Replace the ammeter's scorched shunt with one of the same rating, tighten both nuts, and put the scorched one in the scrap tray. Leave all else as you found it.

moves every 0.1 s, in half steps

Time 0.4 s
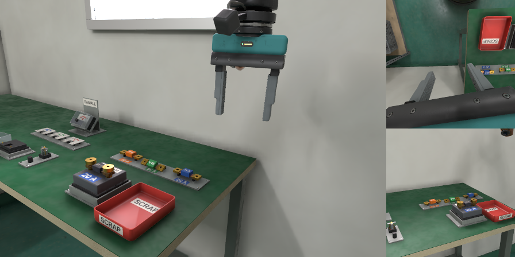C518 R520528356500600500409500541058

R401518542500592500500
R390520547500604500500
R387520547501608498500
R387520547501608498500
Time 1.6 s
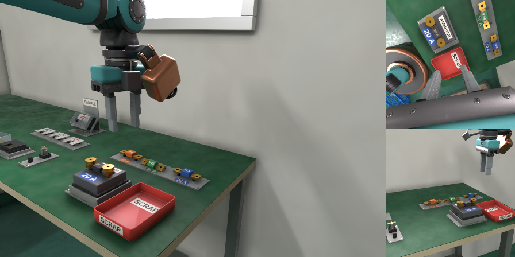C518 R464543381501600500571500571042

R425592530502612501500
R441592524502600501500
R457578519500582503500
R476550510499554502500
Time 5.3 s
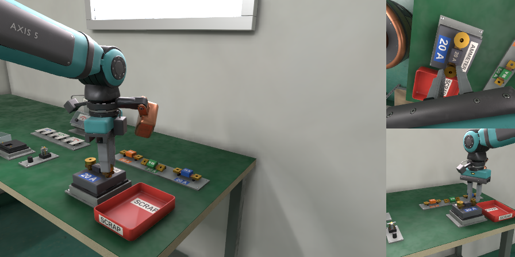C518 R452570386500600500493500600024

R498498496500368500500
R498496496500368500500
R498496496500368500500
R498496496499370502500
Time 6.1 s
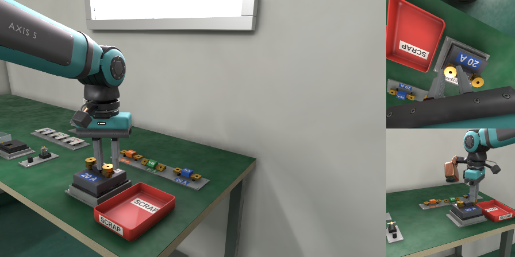C518 R452570387500600501401500484024

R499496494500368500500
R501496496498368499500
R501498496498368499500
R500498497498368499500
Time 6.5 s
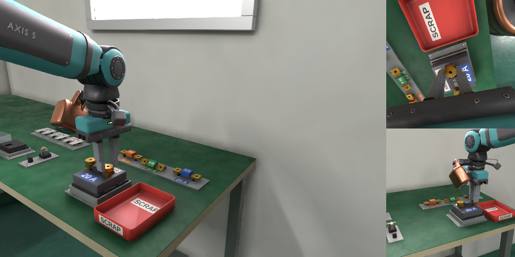C518 R451570386500600501446501416024

R500498497498368499500
R500496497498368499500
R501496498500368500500
R501496498500368500500
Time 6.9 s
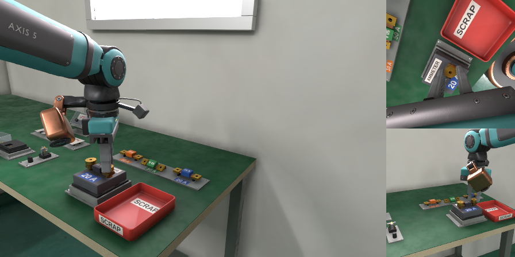C518 R452570386499600500526501404024

R501496498500376500500
R501496498498408499500
R500496497500446500500
R500496497501478498500
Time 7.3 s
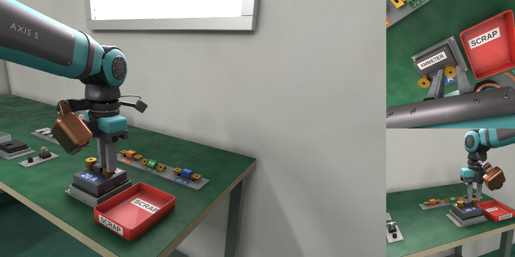C518 R452570386499600500572500430024

hold
hold
R498496499500500500510
hold
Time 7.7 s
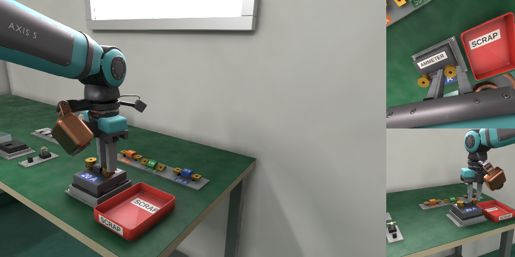C518 R452570386500600500573501431034

hold
hold
R501500498500508500500
R501498498500546500500
R500498497500590500500
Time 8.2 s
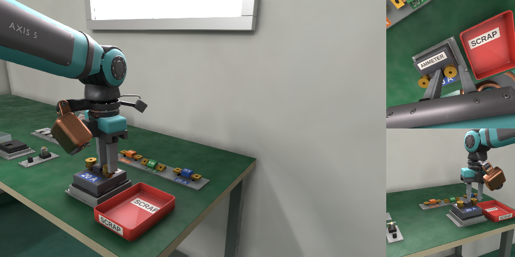C518 R452570386500600500570500429034

R498498499500622500500
R498498499500630500500
R500498500500632500500
R500498497500632500500
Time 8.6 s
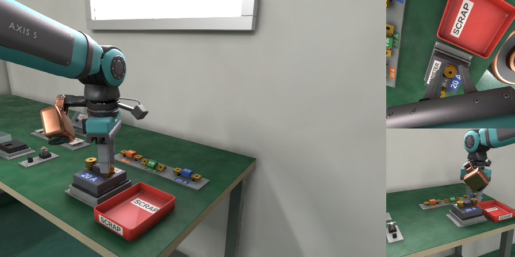C518 R452570386500600500494500400034

R500498497500632500500
R500498497502632501500
R498498499502632501500
R498498499500632500500
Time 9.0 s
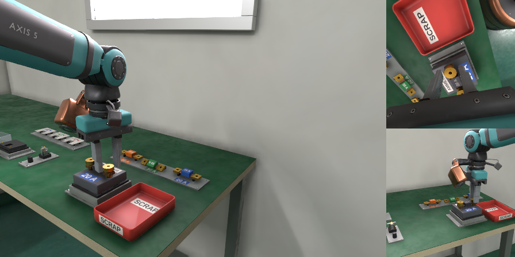C518 R452570386500600500429500430034

R498498499500632500500
R500498500501632498500
R500498497501632498500
R500496497501632498500
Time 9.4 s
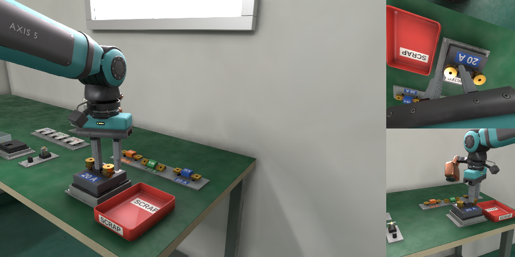C518 R452570386500600500401500516034

R500496497500632500500
R498498499500630500500
R498498499500630500500
R498498499500632500500
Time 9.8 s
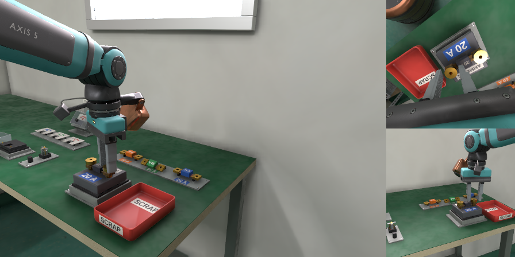C518 R452570386500600500446500584034

R498498499500632500500
R498498499500632500500
R498498499498632499500
R500498497498632499500
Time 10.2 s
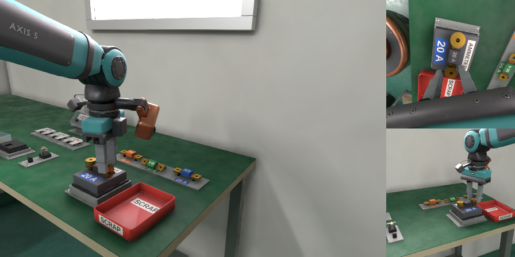C518 R452570386499600500516500599034

R501498498498632499500
R501498498500632500500
R498498499500632500500
R498498499500624500500
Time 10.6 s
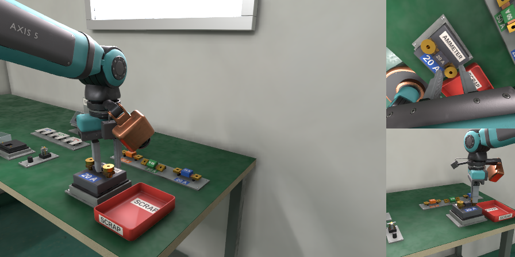C518 R452570386500600500589500545034

R498498499500592500500
R498498499500554500500
hold
R498496499500506500500
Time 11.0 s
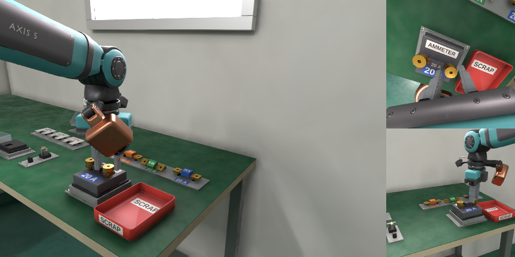C518 R452571386500600500600500503034

hold
R501498498500500500466
hold
R500498497
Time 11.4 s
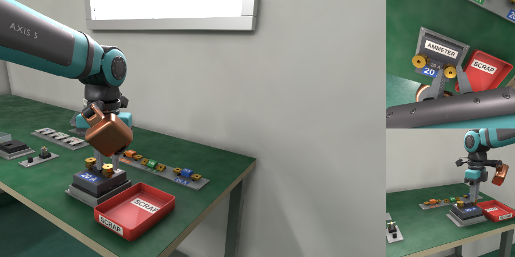C518 R452570386500600500600500503025

hold
R498498499500492500500
R498498499500454500500
R498498499500410500500
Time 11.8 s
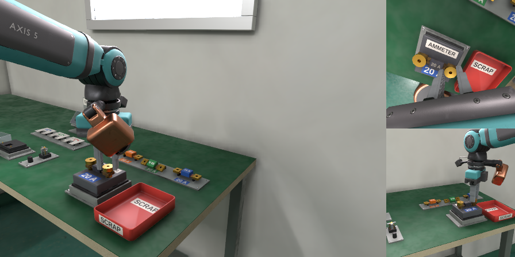C518 R452570386500600500600500506024

R498498499500378500500
R498498499500370500500
R498498499500368500500
R498498499500368500500
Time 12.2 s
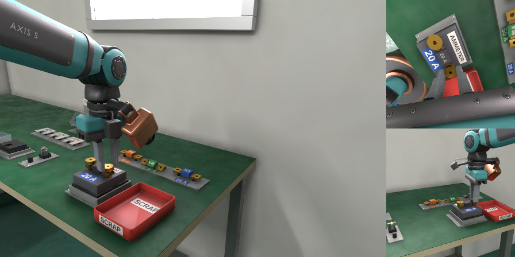C518 R452570386500600500562500578024

R500498497500368500500
R500498497500368500500
R500498497500368500500
R500498497500368500500
